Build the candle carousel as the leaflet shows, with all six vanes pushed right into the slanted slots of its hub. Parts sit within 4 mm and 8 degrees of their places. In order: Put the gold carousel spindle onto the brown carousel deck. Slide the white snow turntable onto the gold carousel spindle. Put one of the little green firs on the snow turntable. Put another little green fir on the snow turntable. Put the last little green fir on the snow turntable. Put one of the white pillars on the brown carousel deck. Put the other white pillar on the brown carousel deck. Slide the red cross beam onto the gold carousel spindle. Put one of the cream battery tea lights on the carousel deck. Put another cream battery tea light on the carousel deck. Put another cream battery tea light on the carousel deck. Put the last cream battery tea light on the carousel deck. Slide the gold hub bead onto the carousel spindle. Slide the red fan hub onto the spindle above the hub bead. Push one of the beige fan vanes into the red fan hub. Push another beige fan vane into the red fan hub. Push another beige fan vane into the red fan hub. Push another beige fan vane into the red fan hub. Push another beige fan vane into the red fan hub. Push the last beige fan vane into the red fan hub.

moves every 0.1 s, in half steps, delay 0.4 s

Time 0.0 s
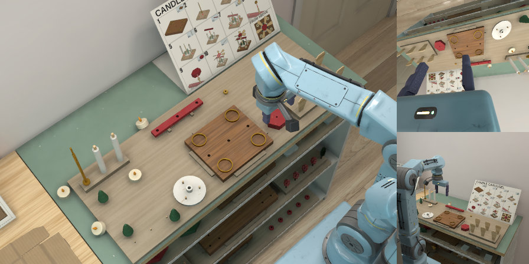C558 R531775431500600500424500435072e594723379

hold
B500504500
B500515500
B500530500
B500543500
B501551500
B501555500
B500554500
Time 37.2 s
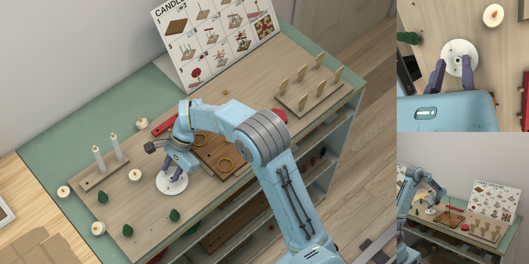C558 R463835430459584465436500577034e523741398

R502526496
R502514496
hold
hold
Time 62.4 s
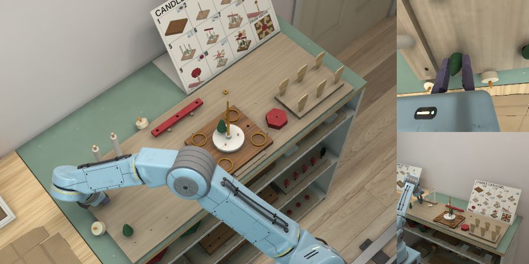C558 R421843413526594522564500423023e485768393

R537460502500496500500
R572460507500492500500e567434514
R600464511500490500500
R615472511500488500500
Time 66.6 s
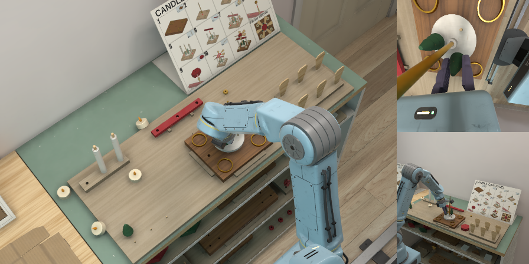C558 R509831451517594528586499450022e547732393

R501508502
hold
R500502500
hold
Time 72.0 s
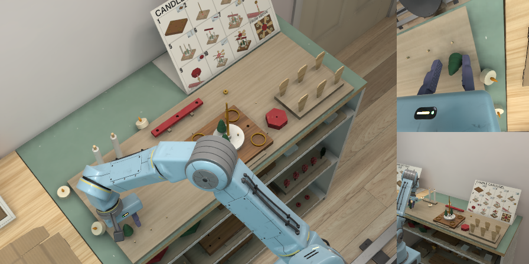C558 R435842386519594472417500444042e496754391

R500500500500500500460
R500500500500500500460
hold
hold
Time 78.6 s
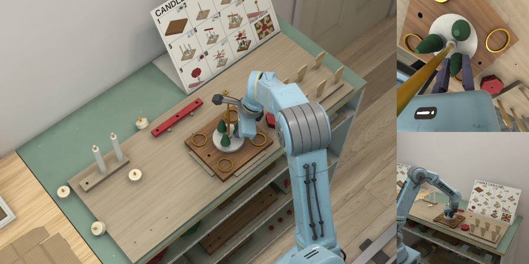C558 R514833463468595500500500600022e544735399

hold
hold
hold
hold
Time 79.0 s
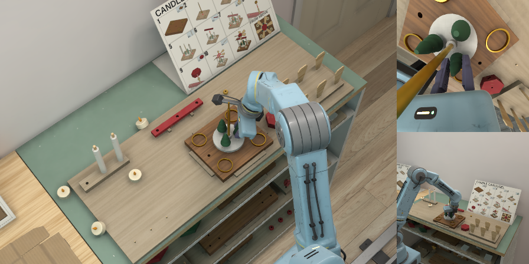C558 R514833463468595500500500600028e544735399

R504488502
R509472505
R516454505
R519442498
R509442475500502500500
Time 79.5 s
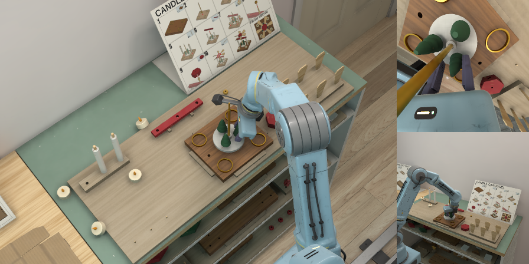C558 R514833463468595500500500600036e544735399

R495450451500504500503
R474466421498508501500
R459480405498510501500
R441484401500512500500
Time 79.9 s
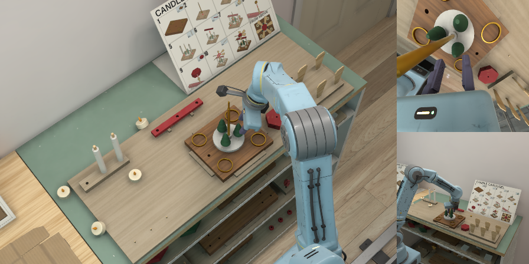C558 R518822463468595500500500600036e546733395

R425484414500512500500
R407480446498512501500
R392476478500512503500
R384478504501510502500
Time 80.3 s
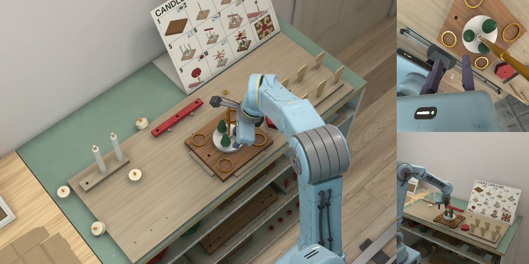C558 R511816445468595502506500600039e549727379

R384478520500510500500
R384478527500510500500
R384478527501510502500
R386478526501510502500
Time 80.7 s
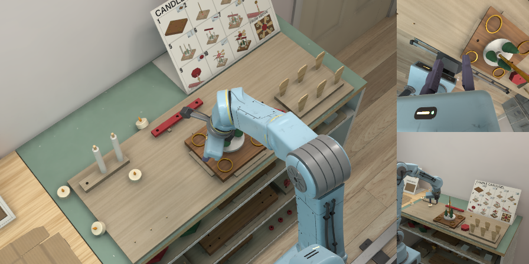C558 R490811436467594505516500599039e547725371

R387478527501510502500
R385478529501510502500
R388478526501510502500
R394484524501510502500
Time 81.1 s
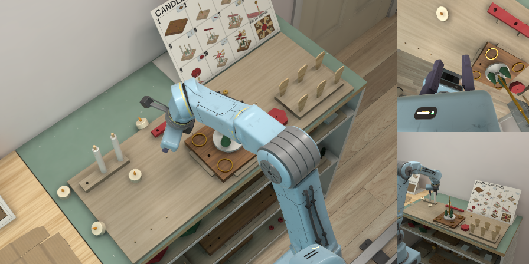C558 R464806441468594508523500597039e534730379

R410494522501508502500
R441508516501506502500
R473522508
R494518502
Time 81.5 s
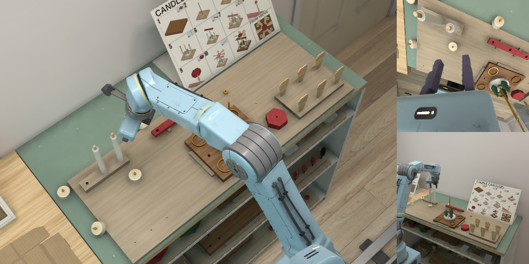C558 R439801447468594510531500595039e518738387

hold
hold
hold
hold
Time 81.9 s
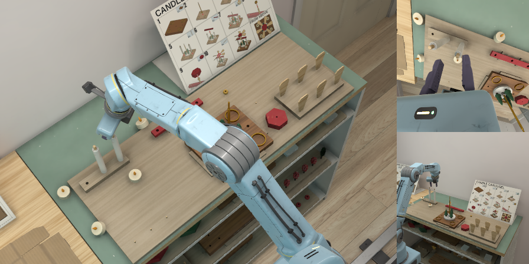C558 R429804450468594512534500594039e507746391

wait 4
R500516500
R497532500
R496544498e500506510
R498548497e499506511
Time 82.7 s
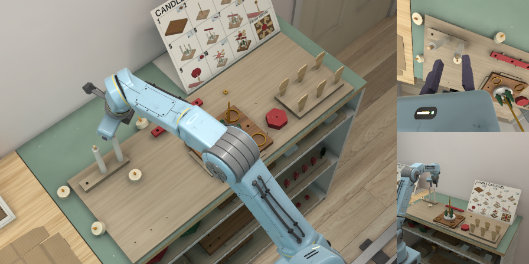C558 R429804450468594512534500594039e507746391

R499546498
R498544497
R499538498
R499530498
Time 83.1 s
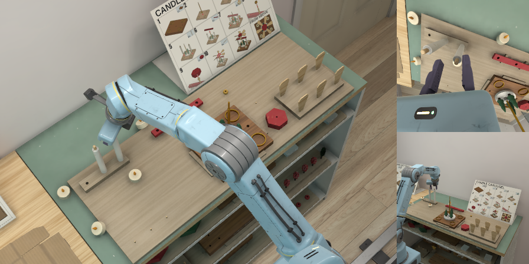C558 R428812450468594512534500594039e506747392

R498520497
R498510497
R500504497
hold
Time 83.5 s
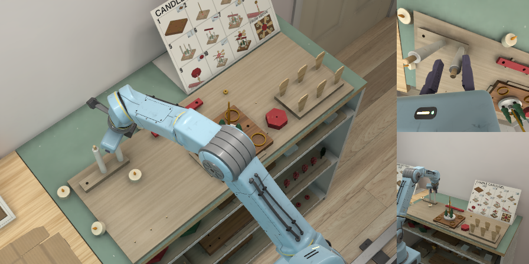C558 R428821449468594512534500594039e505749393

hold
R500500500500500500461
hold
hold
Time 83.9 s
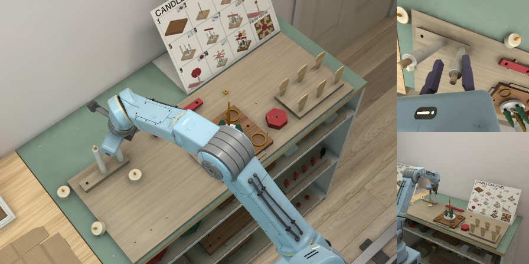C558 R428823449468594512534500594039e504749394

hold
hold
hold
hold
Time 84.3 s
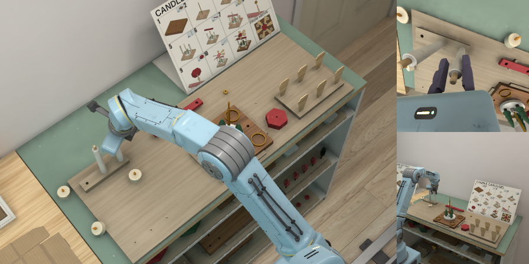C558 R428823449468594512534500594021e504749393

hold
R500488500
R501474502
R506458501
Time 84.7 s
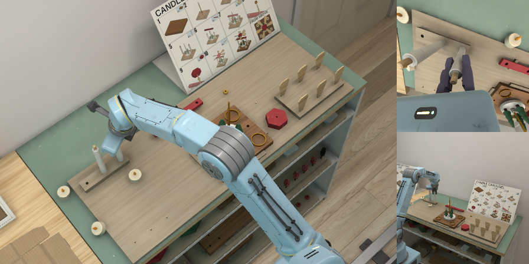C558 R428823448468594512534500594016e504749393

R516452501
R556464500500502500500
R597484498
R621490499500504500500
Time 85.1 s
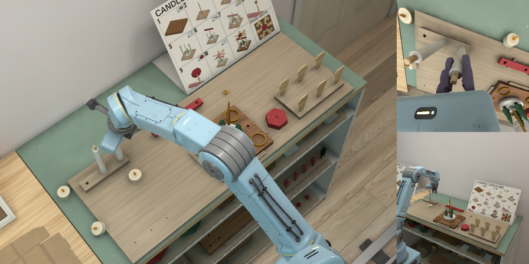C558 R428819449468594511534500594016e505748393

R623492498
R624496500499504498500
R627496500
R624494497500504500500
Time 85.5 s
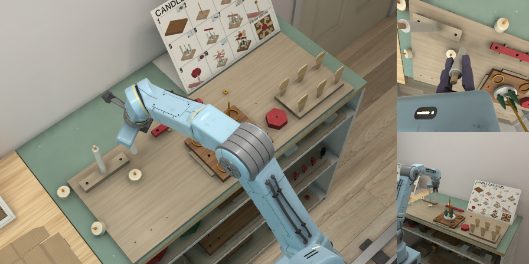C558 R443813448468594512535500594016e514741390

R626494498500504500500
R616498499499504498500
R601506500499504498500
R567518501
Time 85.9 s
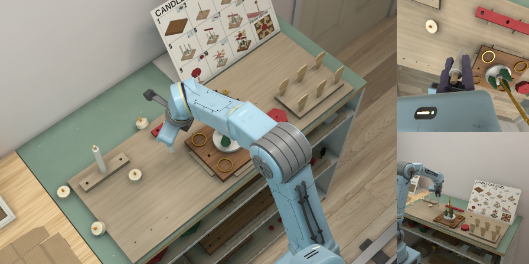C558 R470811448468594513538500593016e531732383

R530528502
R506522501
hold
hold
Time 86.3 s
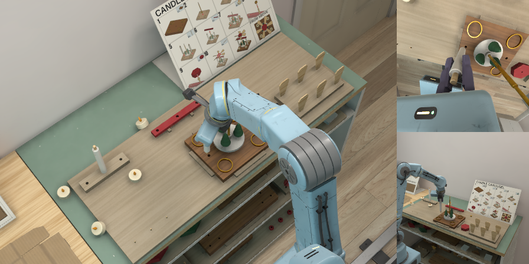C558 R494811447468594514541500591016e544727376

hold
R500500500
hold
hold
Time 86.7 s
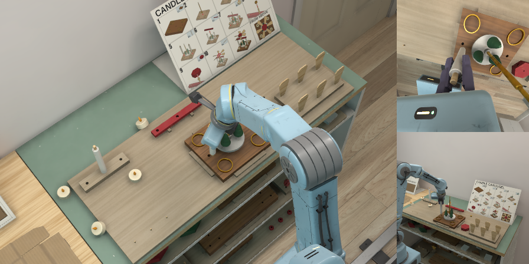C558 R496815447469594514541500591016e544727377

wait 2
R492504503
R486508508
R486510508
R491510505
R494506502
hold
